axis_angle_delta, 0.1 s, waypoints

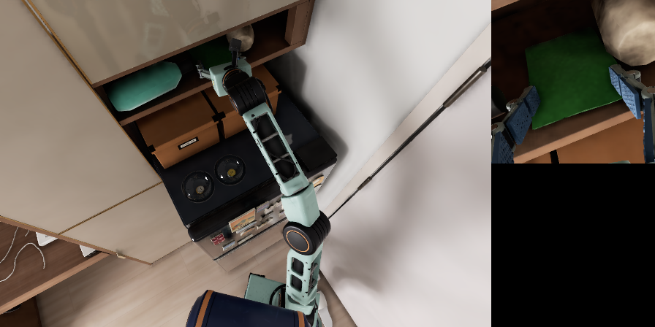R 611 399 1586, 73 51 -45, 57 -82 -1, 94. Camera 28 151 2189, 41 12 -90, 26 -97 -1

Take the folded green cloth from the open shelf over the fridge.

position: -0.2 -0.1 -0.6; rotation: -0.87 0.48 0.12 1.0; gripper: 7.4
